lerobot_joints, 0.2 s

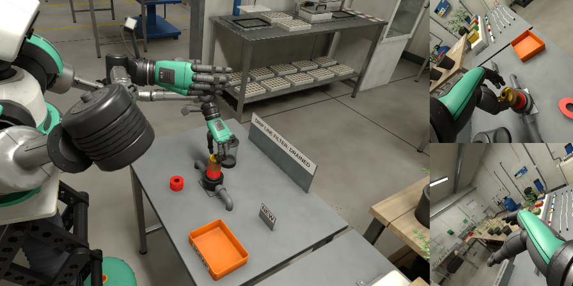R joints 126 33 -104 130 -148 105 2, 476 -55 596, 92 36 -14, 38 -91 15, 96, tips 15 -12 123, 21 106 124, 4 106 125, -13 107 122, -28 104 102. L joints 51 21 -40 62 72 -73 -53, 575 104 173, -1 -2 -100, -32 95 -1, 36, tips 15 -22 124, 24 -74 125, 6 -73 125, -10 -40 65, -21 -39 59. Torso joints 386. Base. Camera 241 -728 910, 29 74 -61, 95 -31 8
{"right_j1.pos": 126.5, "right_j2.pos": 32.8, "right_j3.pos": -104.0, "right_j4.pos": 130.2, "right_j5.pos": -148.0, "right_j6.pos": 104.8, "right_j7.pos": 2.5, "right_grip.pos": 100, "right_thumb_x.pos": 15.0, "right_thumb_y.pos": -12.0, "right_thumb_z.pos": 123.1, "right_index_x.pos": 21.1, "right_index_y.pos": 105.6, "right_index_z.pos": 124.2, "right_middle_x.pos": 4.0, "right_middle_y.pos": 106.3, "right_middle_z.pos": 125.3, "right_ring_x.pos": -12.5, "right_ring_y.pos": 106.7, "right_ring_z.pos": 121.6, "right_little_x.pos": -28.1, "right_little_y.pos": 104.4, "right_little_z.pos": 102.2, "left_j1.pos": 51.3, "left_j2.pos": 21.3, "left_j3.pos": -39.7, "left_j4.pos": 62.1, "left_j5.pos": 72.4, "left_j6.pos": -73.2, "left_j7.pos": -53.1, "left_grip.pos": 38, "left_thumb_x.pos": 15.4, "left_thumb_y.pos": -22.4, "left_thumb_z.pos": 124.1, "left_index_x.pos": 23.6, "left_index_y.pos": -73.5, "left_index_z.pos": 125.1, "left_middle_x.pos": 6.3, "left_middle_y.pos": -73.3, "left_middle_z.pos": 125.1, "left_ring_x.pos": -10.0, "left_ring_y.pos": -40.4, "left_ring_z.pos": 65.4, "left_little_x.pos": -21.5, "left_little_y.pos": -39.2, "left_little_z.pos": 59.1, "t1.pos": 386.3, "forward.pos": 0.0, "left.pos": 0.0, "turn_left.pos": 0.0}

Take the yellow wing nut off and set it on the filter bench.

{"right_j1.pos": 126.5, "right_j2.pos": 32.8, "right_j3.pos": -104.0, "right_j4.pos": 130.2, "right_j5.pos": -147.9, "right_j6.pos": 104.9, "right_j7.pos": 2.5, "right_grip.pos": 100, "right_thumb_x.pos": 14.9, "right_thumb_y.pos": -12.0, "right_thumb_z.pos": 123.1, "right_index_x.pos": 21.1, "right_index_y.pos": 105.6, "right_index_z.pos": 124.2, "right_middle_x.pos": 3.9, "right_middle_y.pos": 106.3, "right_middle_z.pos": 125.3, "right_ring_x.pos": -12.6, "right_ring_y.pos": 106.7, "right_ring_z.pos": 121.6, "right_little_x.pos": -28.1, "right_little_y.pos": 104.3, "right_little_z.pos": 102.2, "left_j1.pos": 51.2, "left_j2.pos": 21.2, "left_j3.pos": -39.6, "left_j4.pos": 61.2, "left_j5.pos": 72.4, "left_j6.pos": -72.7, "left_j7.pos": -53.6, "left_grip.pos": 24, "left_thumb_x.pos": 15.4, "left_thumb_y.pos": -30.4, "left_thumb_z.pos": 124.0, "left_index_x.pos": 23.6, "left_index_y.pos": -64.5, "left_index_z.pos": 125.1, "left_middle_x.pos": 6.3, "left_middle_y.pos": -64.3, "left_middle_z.pos": 125.1, "left_ring_x.pos": -9.3, "left_ring_y.pos": -40.5, "left_ring_z.pos": 65.9, "left_little_x.pos": -21.0, "left_little_y.pos": -38.3, "left_little_z.pos": 59.7, "t1.pos": 386.2, "forward.pos": 0.0, "left.pos": 0.0, "turn_left.pos": 0.0}
